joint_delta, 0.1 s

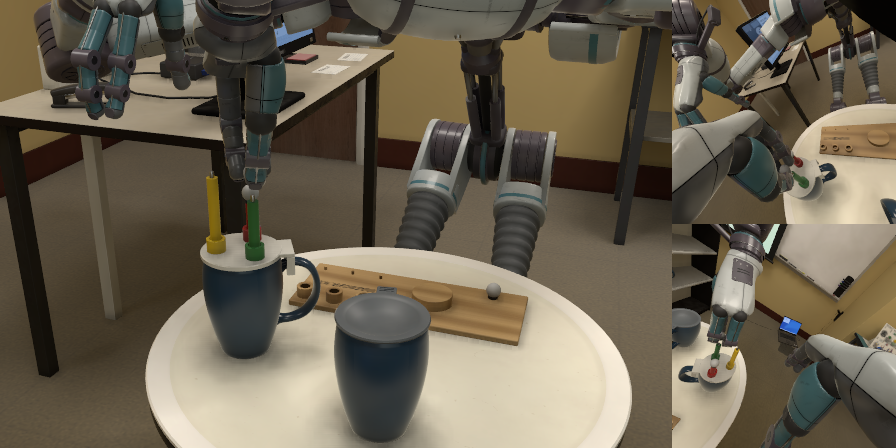R joints 98 58 -36 130 -117 103 -126, 645 -253 280, 0 0 -100, 100 0 0, 119, tips 21 -13 152, 30 130 154, 6 130 155. L joints 133 19 -90 77 132 -88 -81, 719 -78 233, 1 1 -100, 77 64 2, 8, tips 22 -42 153, 34 -71 154, 9 -70 154. Torso joints 281. Camera 1346 269 474, -85 -35 -40, -38 93 1

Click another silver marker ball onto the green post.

R500499500500500500500500 L496496496499496498504492t501489497i499505498m500505498
